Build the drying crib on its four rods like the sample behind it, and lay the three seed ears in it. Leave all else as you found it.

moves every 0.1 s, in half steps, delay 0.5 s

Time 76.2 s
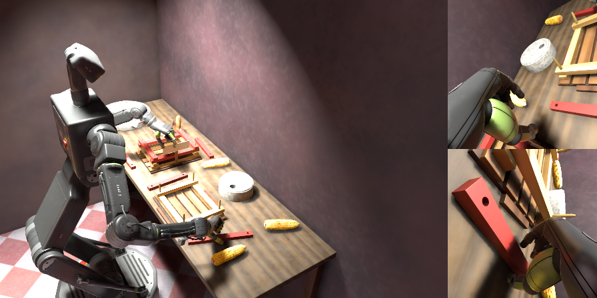C533 R506793535557581513479499598029t515516624i515578626m507543574r490540566l478539560e427725470 L440756651526596495407527525030t515484625i515422625m506456574r490460566l479461560e339746679

Rt500505500i500494500
Rt500504500i500494500
Rt500504500i500494500
Rt500504500i500494500
Rt500505500i500494500
R499498502t500505500i500494500
Rt500503499i500496499
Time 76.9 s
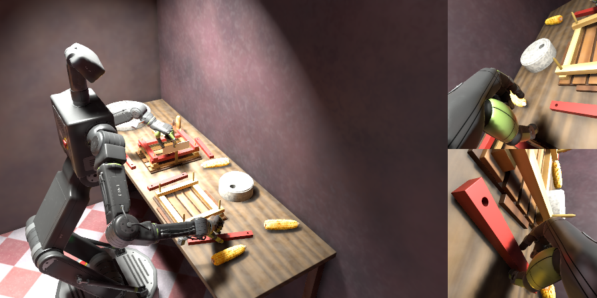C533 R506793535557581513479499598020t515522625i515572626m507543574r490540566l478539560e427724470 L440756651526596495407527525030t515484625i515422625m506456574r490460566l479461560e339746679

Rt500507498i501492497m500500499r500501498l501500498
Rt501511497i502488496m500500497r500500497
R498482499500502500500t501512497l501500497 L496492503496494498500
R498452499500506500500t501513497i502488497m500500497r500500497l501500497 L495480506488486497500
R499426502500514500500m500500497r500500497 L492470512483482494500
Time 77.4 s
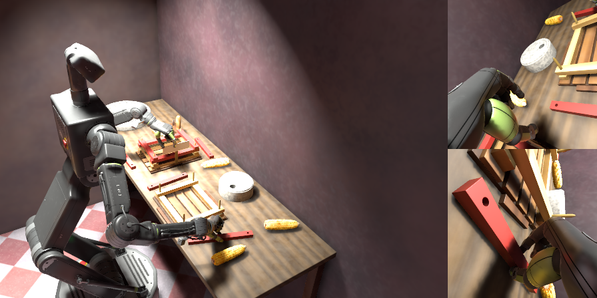C533 R506793535557581513479499598012t515527625i515565626m507543574r490540566l478539560e427724470 L440756651526596495407527525030t515484625i515422625m506456574r490460566l479461560e339746679

R496416505500524500500m500500497r500500497l501500497 L487470523482478491500
R491414514500530500500m500500497r500500497e500436476 L485476533481474489500e465510481
R489414519500532500500e479488488 L479482545481474489500e453508478
R489418519500536500500m500500497r499500497l500500498 L475488557482474487500e443502480
R486422520500538500500 L469496570481472484500e432496481
R484428524501540498500 L464506580482472483500e425494476
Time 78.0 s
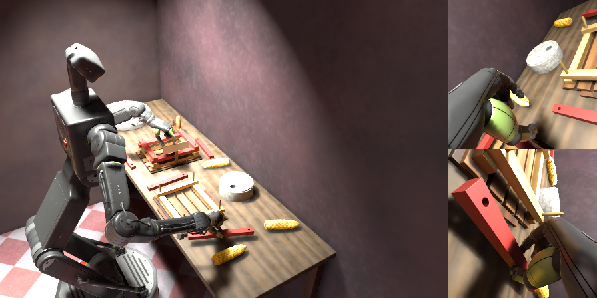C533 R506784535558581509485500599011t515527624i516563626m507543570r491540562l479539556e428717467 L439752652529595491406530515030t515484625i515422625m506456574r490460566l479461560e337747678

R486436529501540498500m500501498r500501499l500501499 L463514589484472482500
R492444536500538500500 L464516587486472482500
R504454544500536500500 L468516578486474482500
R515462549500536500500 L472516564490476484500
R508470554500532500500m500501499r500502499l500501499 L480512548493482488500
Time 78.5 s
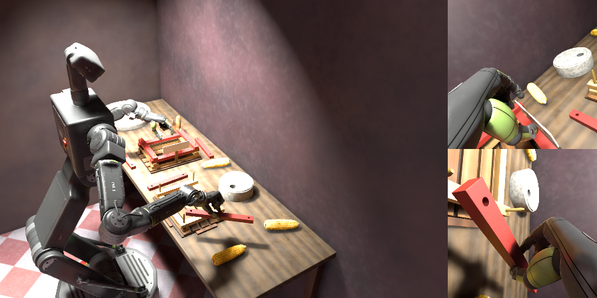C533 R504763539558581491515500599011t515527625i516563626m507543566r490540558l479539553e423715465 L434748664543589483410541486030t515484625i515422625m506456574r490460566l479461560e323747673

R493474561500530500500e570550582 L486508533495488491500
R476480564502528501500e550580610 L490504522499492493500
R455488558502530501500e534580611 L492504512
R435498544500532500500r499501499l500501500 L496500503498498499500
R429510520498534499500
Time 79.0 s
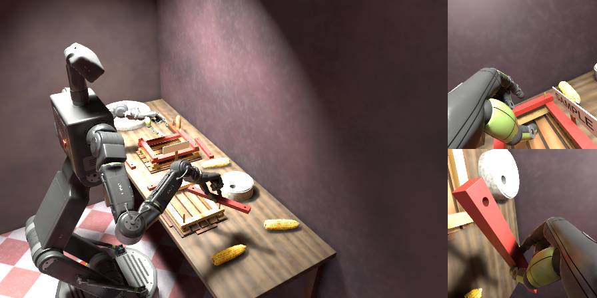C533 R503749548552581471548500588011t515527625i516563626m507544564r490540557l479540552e436723474 L426751686561578485425552459030t515484625i515422625m506456574r490460566l479461560e308746665

R438522500499532502500
R467526495499524502500
R489524499500518500500 L501498498
hold
R500504500
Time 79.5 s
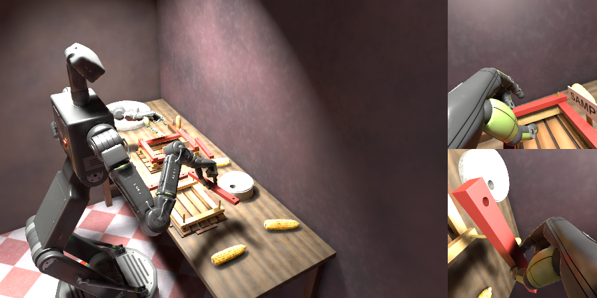C533 R494745562542581458571500571012t515528625i516563626m507545563r490542556l478541551e448740499 L424753691566574487430554453030t515484625i515422625m506456574r490460566l479461560e305746662

L498498499
R499498497499500502500
hold
hold
hold
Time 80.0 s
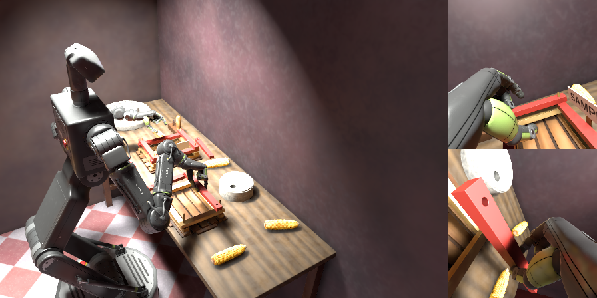C533 R485751563532581451584500555012t515528625i516563626m507545563r490543556l478542551e446746507 L424752691566574487430554453030t515484625i515422625m506456574r490460566l479461560e306746662

hold
L501498498
R501500498 L502498496
hold
hold
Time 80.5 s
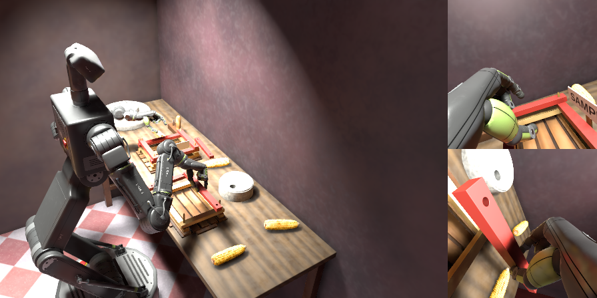C533 R485751562532581450584501555012t515528625i516563626m507545563r490543556l478542551e446746507 L424752691566574487430554453030t515484625i515422625m506456574r490460566l479461560e305746662

R498498499t502512497l501499501
hold
hold
Rt501512497l501499501
hold
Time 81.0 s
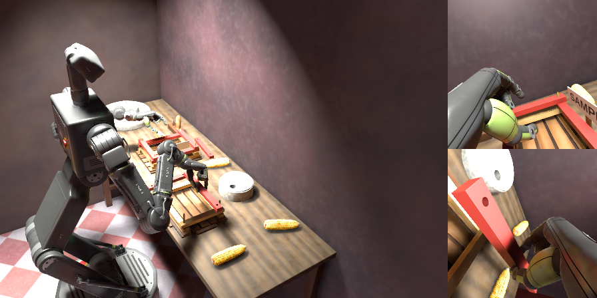C533 R486751562532581450584501555012t515528625i516563626m507545563r490543556l478542551e446746507 L424752691566574487430554453030t515484625i515422625m506456574r490460566l479461560e306747662

Rt500512497
Rl501499501
hold
hold
hold
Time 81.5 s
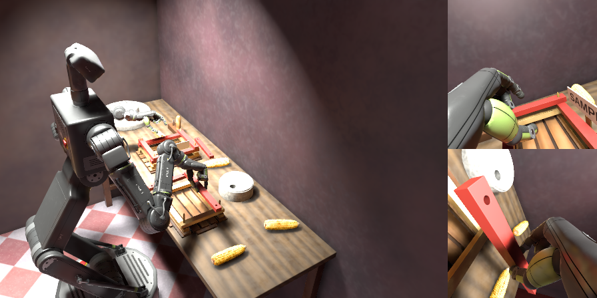C533 R485751562532581450584501555012t516527625i516563626m507545563r490543556l479541552e446746507 L424752691566574487430554453030t515484625i515422625m506456574r490460566l479461560e306747662

B497503500
B489511500
B478522500
L488498501501500498500 B469532500
R485492504499500497500 B463538500
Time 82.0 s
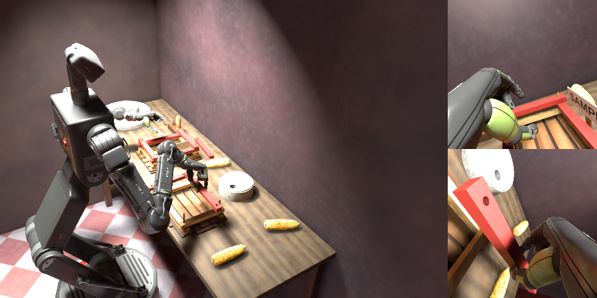C533 R485751562532581450584501555012t516528624i516563626m507545563r490543556l479540552e446746507 L424752691566574487430554453030t515484625i515422625m506456574r490460566l479461560e306747662

B461539500
B465535500
B473528500
B483517500
R512504497
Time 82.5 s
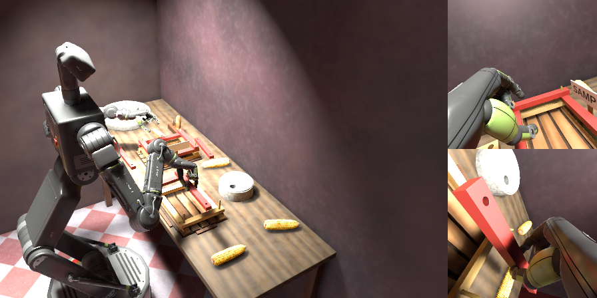C533 R472751565531581450584501555012t515528624i516563626m507545563r490543556l479540552e434746509 L410752694566574487430554453030t515484625i515422625m506456574r490460566l479461560e294746664

hold
hold
hold
hold
hold
